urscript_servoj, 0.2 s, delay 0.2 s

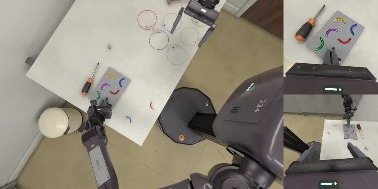R joints 62 69 -59 120 -66 29 -140, 390 -115 320, -12 73 -67, 97 23 9, 110. L joints 69 60 -112 78 -18 16 -119, 539 310 36, 35 -44 -82, -78 -62 0, 4. Torso joints 832. Camera 353 214 940, 6 -7 -100, -78 -62 0
servoj([1.0751, 1.2030, -1.0239, 2.0937, -1.1469, 0.5148, -2.4404]) # right
rq_move(0) # right
servoj([1.2018, 1.0451, -1.9566, 1.3570, -0.3217, 0.2729, -2.0779]) # left
rq_move(246) # left
set_torso([0.832])

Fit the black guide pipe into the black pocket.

servoj([1.1740, 1.0167, -1.9535, 1.3419, -0.2989, 0.2580, -2.0699]) # left
rq_move(255) # left
